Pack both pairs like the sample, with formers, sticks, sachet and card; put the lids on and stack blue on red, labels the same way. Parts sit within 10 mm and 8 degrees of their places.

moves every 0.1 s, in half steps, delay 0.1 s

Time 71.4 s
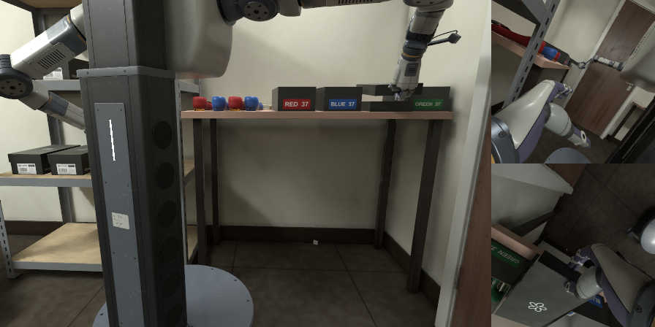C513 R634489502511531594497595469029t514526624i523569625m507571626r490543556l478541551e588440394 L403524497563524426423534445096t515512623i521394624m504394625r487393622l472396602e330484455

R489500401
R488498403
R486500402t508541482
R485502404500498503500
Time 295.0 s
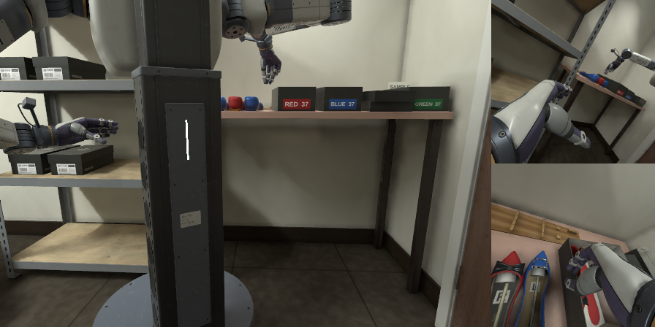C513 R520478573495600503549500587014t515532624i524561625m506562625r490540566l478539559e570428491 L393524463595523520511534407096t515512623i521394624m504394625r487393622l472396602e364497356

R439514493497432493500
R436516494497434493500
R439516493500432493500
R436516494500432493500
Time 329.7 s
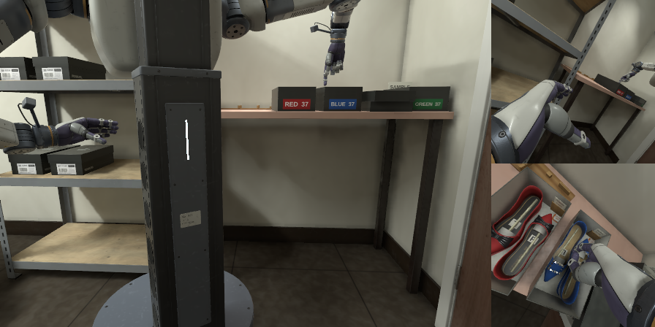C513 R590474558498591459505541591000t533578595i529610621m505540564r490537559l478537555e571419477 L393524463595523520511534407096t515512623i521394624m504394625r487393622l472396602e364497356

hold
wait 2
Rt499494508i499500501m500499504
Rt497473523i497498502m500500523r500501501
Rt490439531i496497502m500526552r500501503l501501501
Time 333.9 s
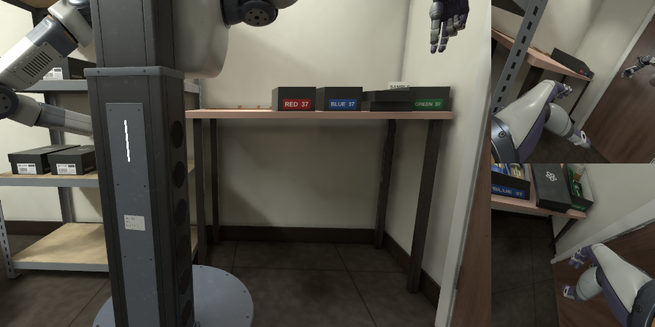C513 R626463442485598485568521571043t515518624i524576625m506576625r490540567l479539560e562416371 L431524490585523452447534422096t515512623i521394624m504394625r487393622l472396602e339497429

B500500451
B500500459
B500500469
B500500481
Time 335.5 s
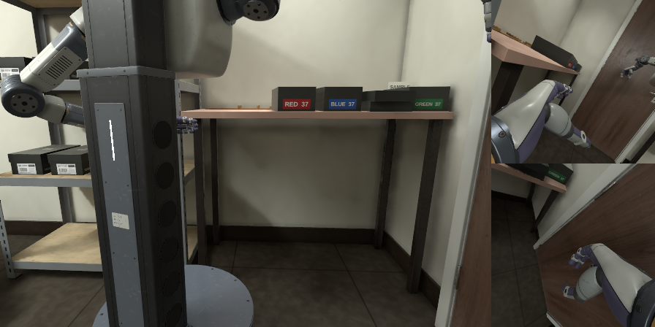C513 R633464409499597477575515564043t515518624i524576625m506576625r490540567l479539560e552416353 L442524492575523438434534433096t515512623i521394624m504394625r487393622l472396602e342497449

R559492517470466459500
R561488524466460454500
R562482534463456452500
R561474546461450448500
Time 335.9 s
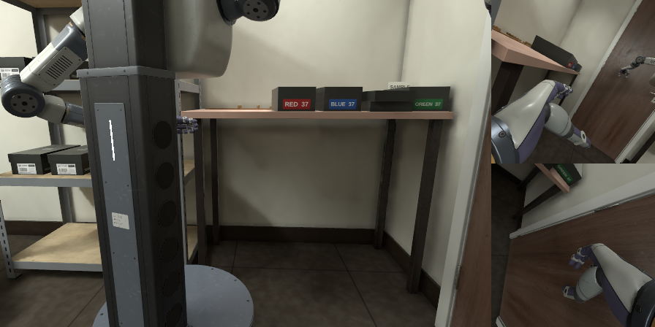C513 R646462412532587462562511577043t515518624i524576625m506576625r490540567l479539560e556415356 L442524492575523438434534433096t515512623i521394624m504394625r487393622l472396602e342497449

R560468560458446445500
R557464575457442443500
R551460590458440441500
R540456602460438439500
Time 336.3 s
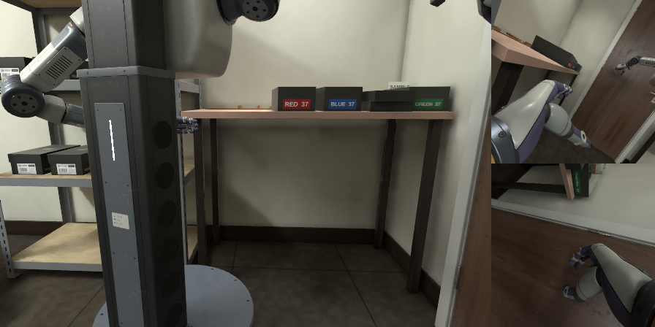C513 R660455423574555461536517592043t515518624i524576625m506576625r490540567l479539560e561415360 L442524492575523438434534433096t515512623i521394624m504394625r487393622l472396602e342497449

R531456612464436437500e534512529
R518458623466436437500e535520530
R507462628470436439500e538528532
R496468630471436440500e540538533
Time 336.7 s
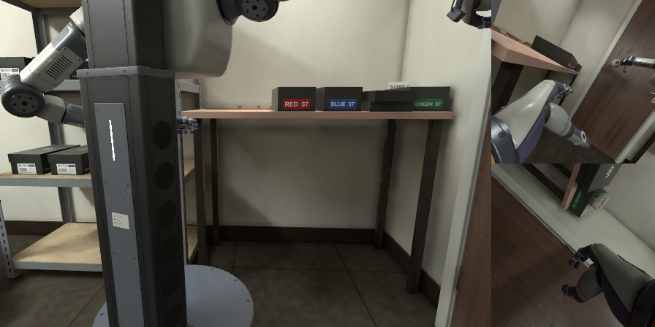C513 R667444447599510492505533594043t515518624i524576625m506576625r490540567l479539560e568418366 L442524492575523438434534433096t515512623i521394624m504394625r487393622l472396602e342497449

R484478626473436444500e539538535
R473490625474436447500
R466502618473438451500
R459518610471440455500e535540544
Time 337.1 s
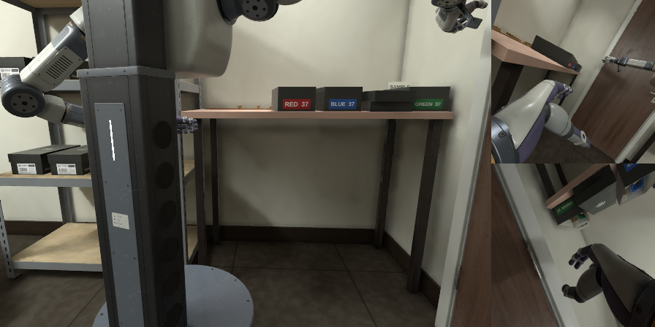C513 R664438475589474537482553582043t515518624i524576625m506576625r490540567l479539560e576425373 L442524492575523438434534433096t515512623i521394624m504394625r487393622l472396602e342497449

R454534600467444457500e534538549
R454548590463446462500e531540549
R453560580459448464500e529538550
R458570566458452465500
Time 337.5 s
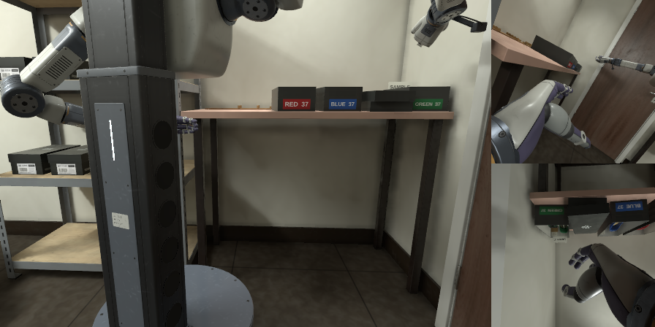C513 R654444497557464574472576558043t515518624i524576625m506576625r490540567l479539560e583433383 L442524492575523438434534433096t515512623i521394624m504394625r487393622l472396602e342497449

R463576555458458470500
R470578542458462473500
R475580531457466477500
R482576522459470478500
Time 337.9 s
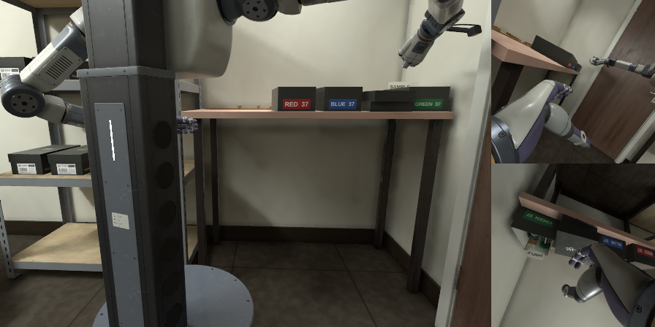C513 R645459509525480595478594525043t515518624i524576625m506576625r490540567l479539560e588439393 L442524492575523438434534433096t515512623i521394624m504394625r487393622l472396602e342497449

R488570516459476481500
R493564510461480482500
R495558504464482485500
R498548499469486488500
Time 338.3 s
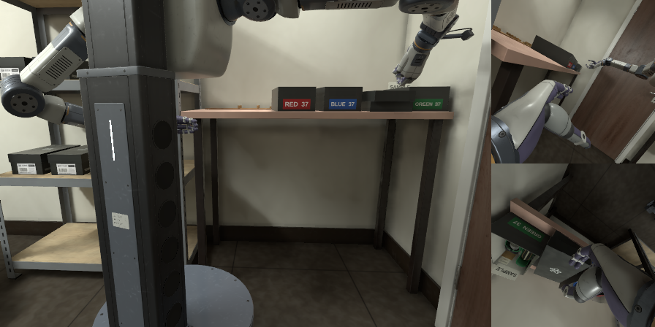C513 R641475513506506600490599495043t515518624i524576625m506576625r490540567l479539560e590444401 L442524492575523438434534433096t515512623i521394624m504394625r487393622l472396602e342497449

R501540498474490491500
R502532497479492492500
R501524498483494493500
R502516497488496496500
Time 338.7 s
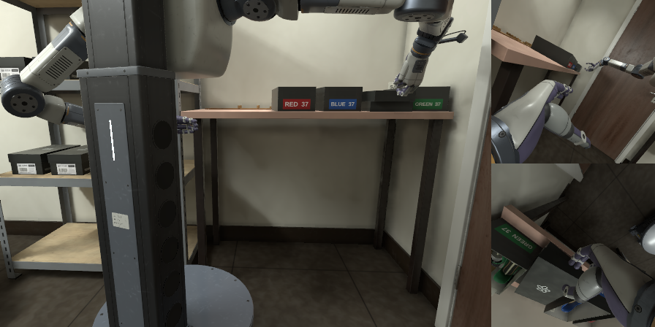C513 R641484513498524597498597476043t515518624i524576625m506576625r490540567l479539560e591447407 L442524492575523438434534433096t515512623i521394624m504394625r487393622l472396602e342497449

R501510498494498498500
hold
hold
hold
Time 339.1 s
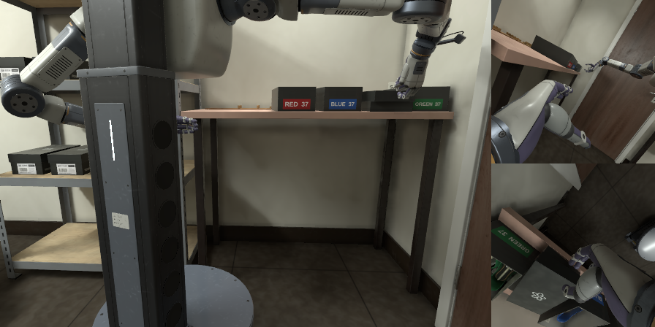C513 R641486512497530595501596470043t515518624i524576625m506576625r490540567l479539560e591447409 L442524492575523438434534433096t515512623i521394624m504394625r487393622l472396602e342497449

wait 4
R501520506498500499500e503498510
R502538514
R503540524
R501530526
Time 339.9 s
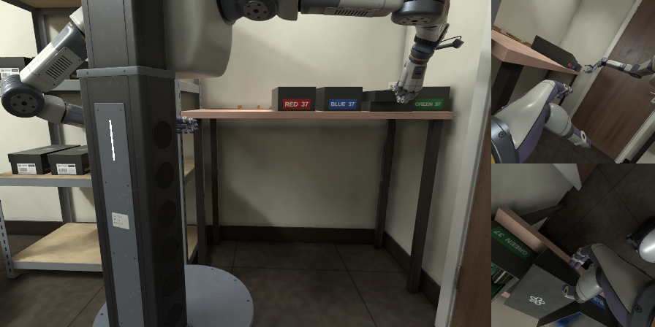C513 R642491514497530595502595470043t515518624i524576625m506576625r490540567l479539560e591447410 L442524492575523438434534433096t515512623i521394624m504394625r487393622l472396602e342497449

R500518527
R500508527
R499504526
R499504522
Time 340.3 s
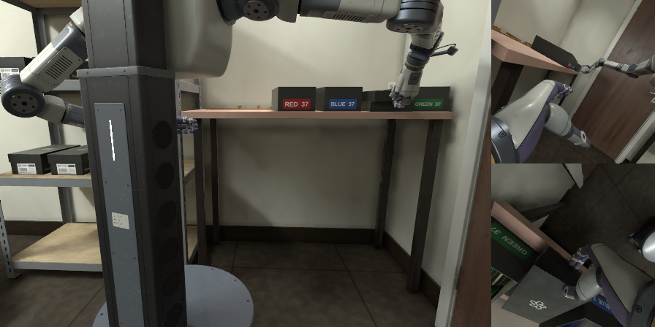C513 R642494519497530595502595470043t515518624i524576625m506576625r490540567l479539560e592450416 L442524492575523438434534433096t515512623i521394624m504394625r487393622l472396602e342497449

R499502512
R499500504
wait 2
Rt500505500i500495500m500496500
hold
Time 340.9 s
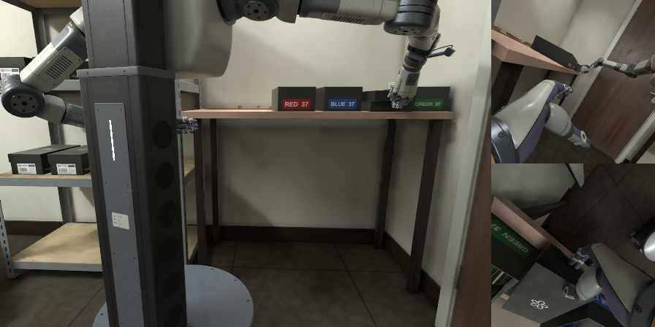C513 R642495521497530595502595470043t515518624i524576625m506576625r490540567l479539560e592451418 L442524492575523438434534433096t515512623i521394624m504394625r487393622l472396602e342497449

Rm500496500
Rt500498500i500495500m500496500
Ri500501500m500496500
Rt500508499i499497499m500498499r500500499l500500499
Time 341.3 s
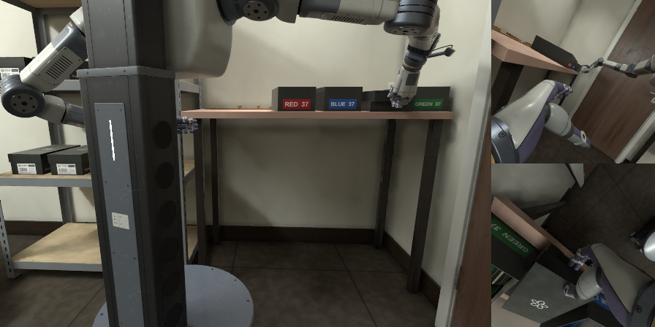C513 R641495522497530595502595470037t515520624i524572625m506572625r490540567l479539560e592451418 L442524492575523438434534433096t515512623i521394624m504394625r487393622l472396602e342497449

Rt500509499r500500498l500500498
Rm500499499r500500497
Rt500507499i500498500l501500498
Rt500507499i500498500m500497500
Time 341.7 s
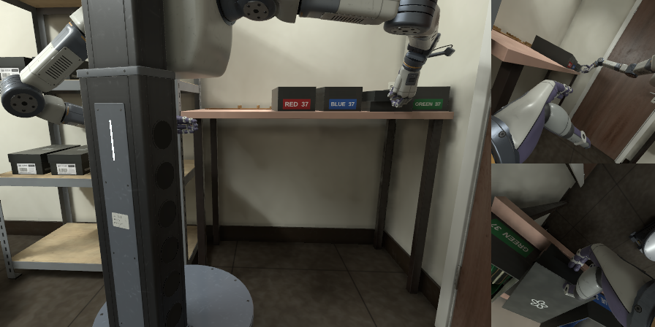C513 R641494522497530595502595470033t515522624i523569624m506570624r490540565l478539559e592451418 L442524492575523438434534433096t515512623i521394624m504394625r487393622l472396602e342497449

Rt500509499i500497500r500501499
Rt501511498i500497500m500496499r500501499l500500499
Rt501513498i500497500m500495499
Rt501514497i500496499m500494498r500500499
Rt501515497i500495499m500493498r500500499l500501499
Rt501516497m500492498
Rt501518496i499494499r500500499
Rt501519495m500491497l500500499
Rt501520495i499493498r500500499
hold
Rt502522494i499492497m500489496
hold
R502498501t502524493i499491497r500501499l501500499
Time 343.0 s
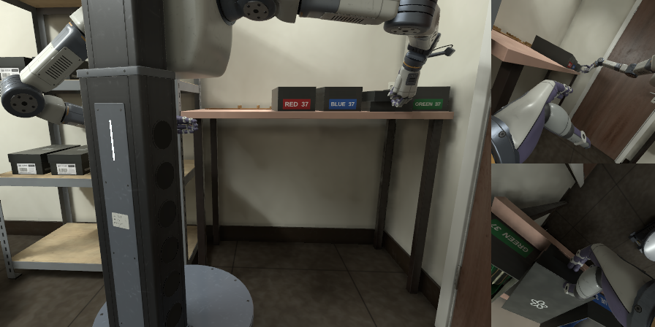C513 R641495521497530595502595470030t516523624i523567625m506569625r490541561l478540555e592451418 L442524492575523438434534433096t515512623i521394624m504394625r487393622l472396602e342497449

R502492501t502525493i499490498m500488496
R502486501
R500484500500500500500t502527492i499487497m499485495r499500499
R500488500t503528491i498485496m499483493
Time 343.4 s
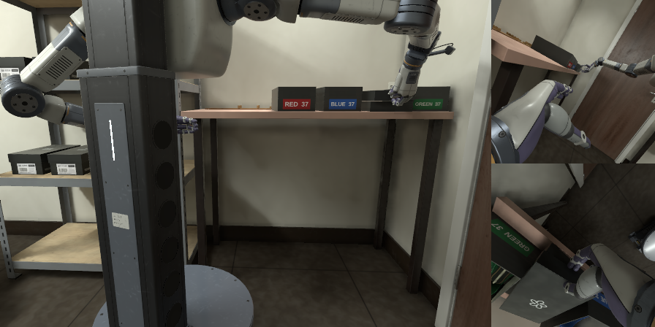C513 R642493522497531595501595469030t515524624i524568626m507570626r490542560l479540554e592450418 L443524492575523438434534433096t515512623i521394624m504394625r487393622l472396602e342497449

Rt503529491m499482493l500501499
Rt504530490i498484495m499481492
hold
Rt504532489i499483495m500480492r500501499
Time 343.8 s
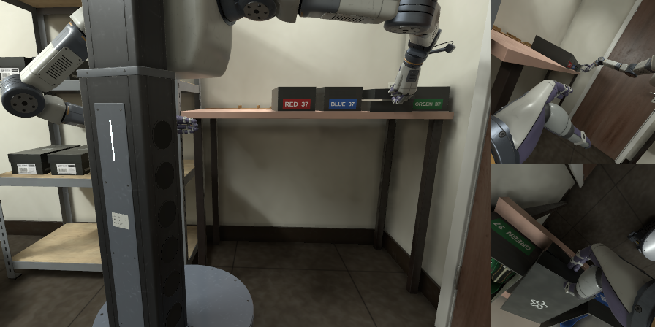C513 R642492522497531595501595469029t515525624i523568626m506570626r490541559l478541554e592450418 L442524492575523438434534433096t515512623i521394624m504394625r487393622l472396602e342497449

R500488500t504533488i499483494
R500466500502500501500t505534487i498482494m499479491l500500499
R497440500503500502500
R490422500506500502500t506536486i497482494m498478490r500500499
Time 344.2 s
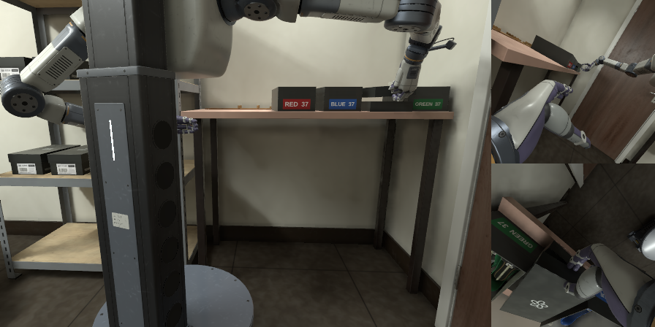C513 R642488522497531595501595469029t514525624i524567626m506570626r490542559l478541553e592449418 L443524492575523438434534433096t515512623i521394624m504394625r487393622l472396602e342497449

R469424502506500502500
R437446506503500500500t506538485i498480493m500477490r500500499
R409470511498500499500
R395484514497500498500t506539483i498479492m500476489
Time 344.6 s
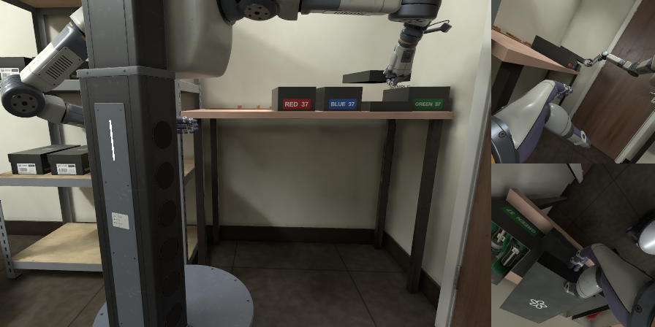C513 R633475522497529596501596471029t515525624i523567626m506570626r490542558l478541552e592446415 L442524492575523438434534433096t515512623i521394624m504394625r487393622l472396602e342497449

R391488516497500498500t506540482i498478492r500501499l500501499
R392490514497500498500t506541482m498475488
R394492515497500498500t506542481i497478491m497474487
R391490516495500497500
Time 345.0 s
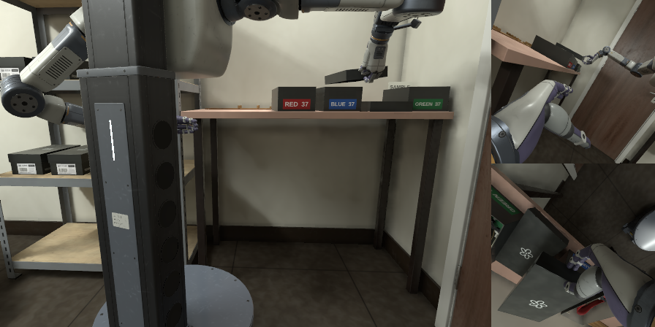C513 R611473525498531595502595469029t515525624i524567626m508570626r490543557l478542552e592444410 L442524492575523438434534433096t515512623i521394624m504394625r487393622l472396602e342497449

R391490516t508543480i497476491m498473487r500500499
R391490516497500498500e503494520
R392490514497500498500
R391488516495500497500t504544479m502475487
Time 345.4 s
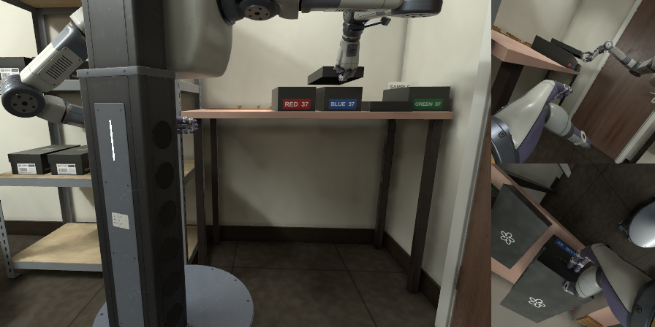C513 R589471528499535594504594466029t519525625i524568626m503569626r490543556l478542551e592444412 L442524492575523438434534433096t515512623i521394624m504394625r487393622l472396602e342497449

R394490515495500497500
R392490517497500498500
R391490516497500498500t502544479l501500499
R391490516497500498500
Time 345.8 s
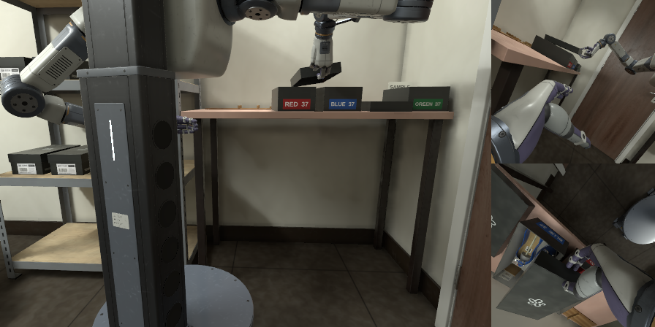C513 R568469531500537593506593463029t517525624i527567626m508571626r490543556l478542551e592444422 L443524492575523438434534433096t515512623i521394624m504394625r487393622l472396602e342497449

R402492514497500498500
R420494512497500498500
R445494508t506543480m496472486
R473496503
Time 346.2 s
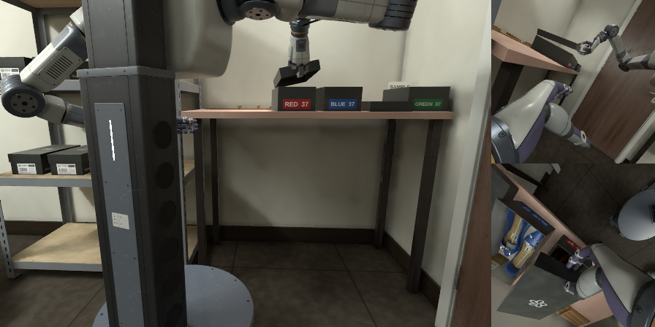C513 R549467534501540592508591460028t515525624i527567626m508571626r490543556l478542551e591445437 L442524492575523438434534433096t515512623i521394624m504394625r487393622l472396602e342497449

hold
R501500498
Rt502544479i496474490m506477488
hold
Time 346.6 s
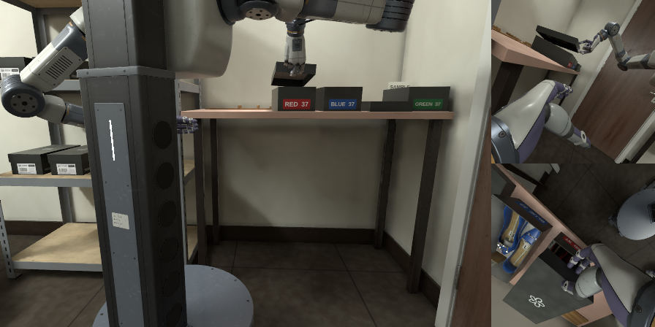C513 R547467534501540592508591460028t520524625i524568626m499567625r490543556l478542551e590445440 L442524492575523438434534433096t515512623i521394624m504394625r487393622l472396602e342497449

R500500500501500496500t499544479i497474489m506477487
R498500499503498490500
R497500498503496485500t498543480m504475487
R497500498504496483500e499494504
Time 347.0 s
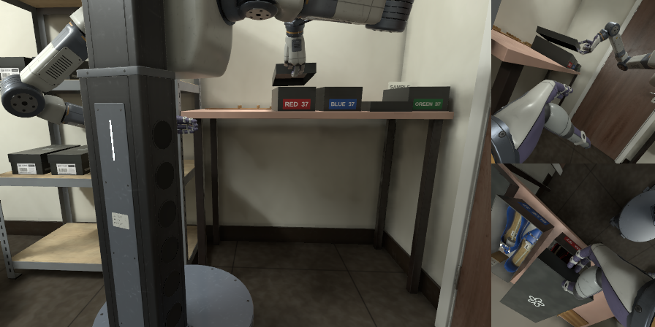C513 R547467534502539592512591461028t519525624i524568626m502569626r490543556l478542551e590445440 L442524492575523438434534433096t515512623i521394624m504394625r487393622l472396602e342497449

R498502496504496483500
R498500496503496485500t499543480m507474486
hold
R500500500501500496500
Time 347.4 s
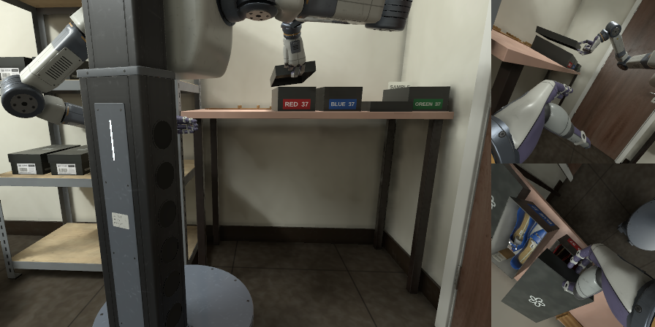C513 R547467533504537593523590463029t518525624i524568626m501569626r490543556l478542551e590444441 L442524492575523438434534433096t515512623i521394624m504394625r487393622l472396602e341497449

hold
hold
hold
R500498500500500507500
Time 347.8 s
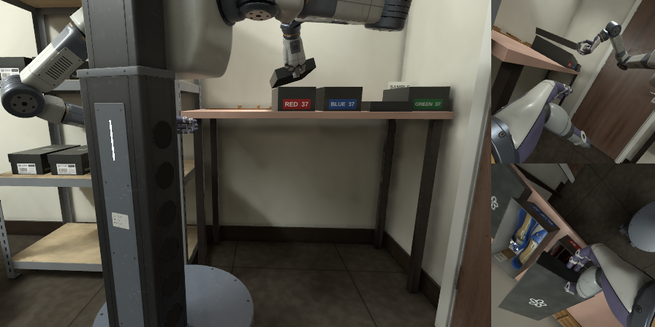C513 R547468533504537593524590463029t514525624i525567626m504571626r490543556l478542551e590444441 L442524492575523438434534433096t515512623i521394624m504394625r487393622l472396602e341497449

R500498500501500513500
R502498501501500516500
R502500501500500514500
R502500501498500513500
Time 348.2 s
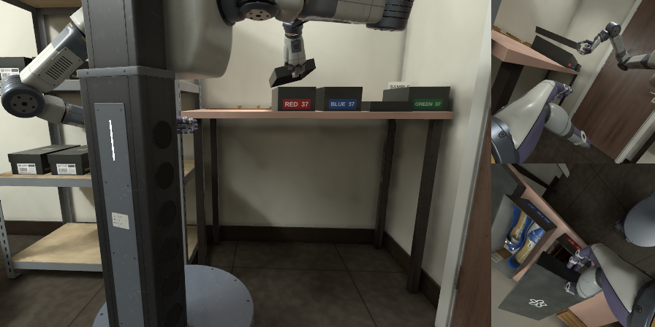C513 R547467533501538593517591463029t514525624i525567625m504571626r490543556l478542551e590444440 L442524492575523438434534433096t515512623i521394624m504394625r487393622l472396602e341497449

R502500501498500513500
R502498501499500512500
R501498498500502510500
hold
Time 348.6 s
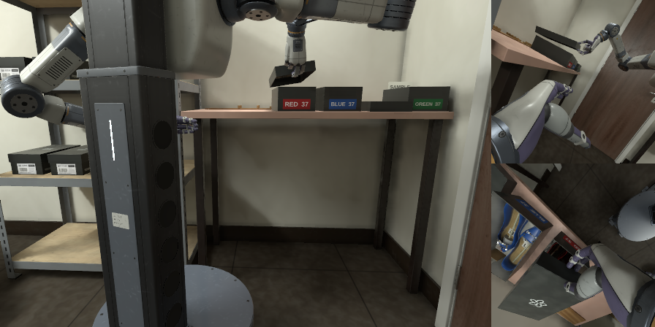C513 R547467533498539592509592461029t514525624i525567625m504571626r490543556l478542551e591445438 L442524492575523438434534433096t515512623i521394624m504394625r487393622l472396602e341497449

R500500500
Rt504542481i495474490
hold
hold
R497508500499500504500
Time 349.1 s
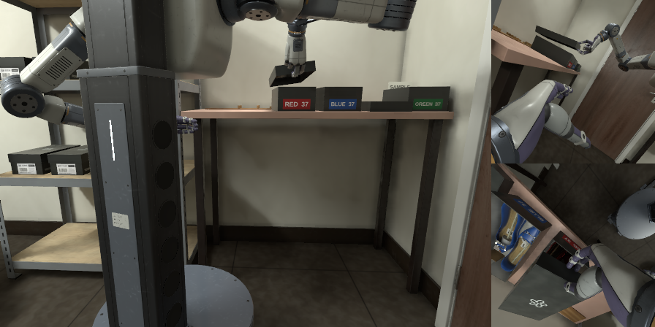C513 R547467533498539592507592461029t514525624i526566626m504571626r490543556l478542551e591445438 L442524492575523438434534433096t515512623i521394624m504394625r487393622l472396602e341497449

R496514502498500506500
R498522503498500503500t505543481i494474489
R499522502498500499500
R503518500
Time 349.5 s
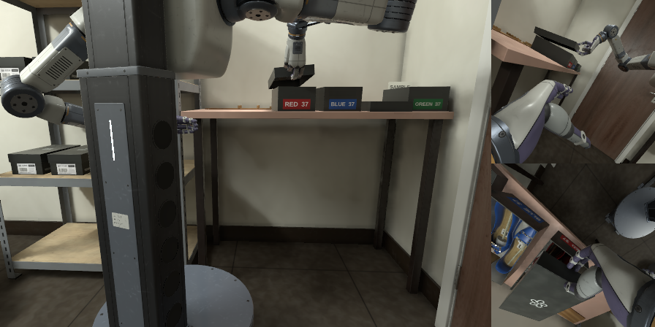C513 R547471534497540591505591460028t513525624i522567626m504570626r490543556l478542551e591446438 L442524492575523438434534433096t515512623i521394624m504394625r487393622l472396602e341497449

R505512496498502499500t506543481i500476491m501473486
R510506497
R512502496
R513504499501500506500
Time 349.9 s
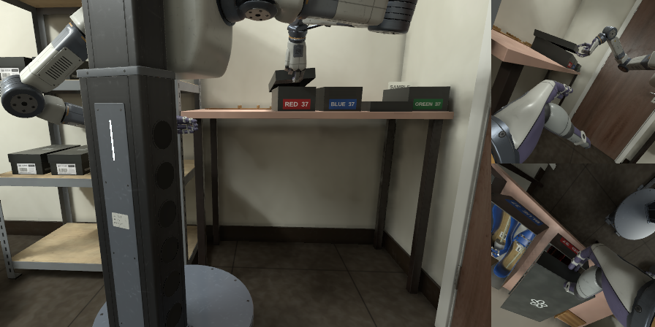C513 R548473533498542591505591459028t514525624i521567626m507570626r490543556l478542551e591447437 L442524492575523438434534433096t515512623i521394624m504394625r487393622l472396602e341497449

R511510498501502513500
R507514497500502517500
R503516495501502516500
R502514494502500511500
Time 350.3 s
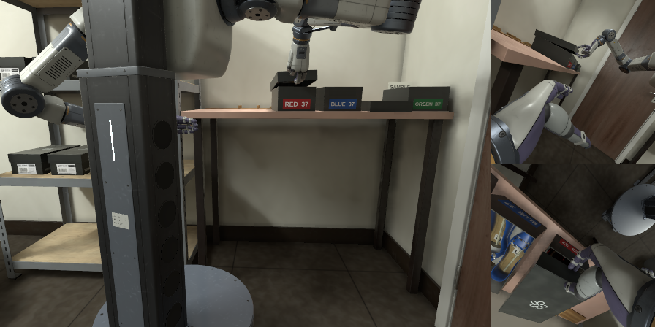C513 R550475533496541591497591459028t513525624i521567626m508570626r490543556l478542551e591448434 L442524492575523438434534433096t515512623i521394624m504394625r487393622l472396602e341497449

R501512491
R500510490502498501500
R498512489503498500500
R499516492504498501500
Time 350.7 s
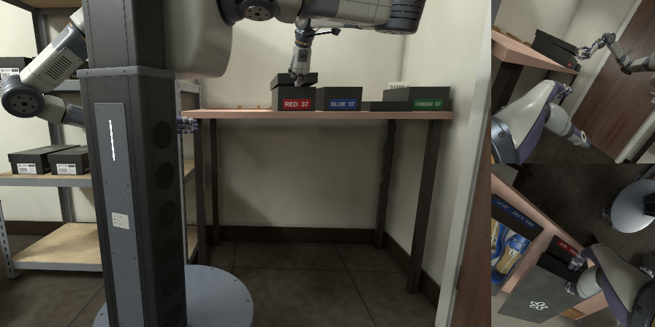C513 R550477531494538592495592462028t513525624i521567626m508570626r490543556l478542551e592449430 L442524492575523438434534433096t515512623i521394624m504394625r487393622l472396602e341497449

R499520494504500501500
R499522494504500501500t508542481i499476490
R498522496
R500514497502500501500
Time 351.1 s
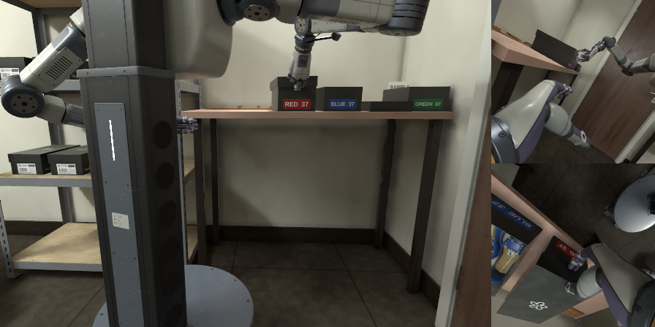C513 R550480530494534594495594466028t513525624i521567626m508570626r490543556l478542551e592450426 L442524492575523438434534433096t515512623i521394624m504394625r487393622l472396602e341497449

hold
hold
hold
R500490503494500501500t510543481m496473485
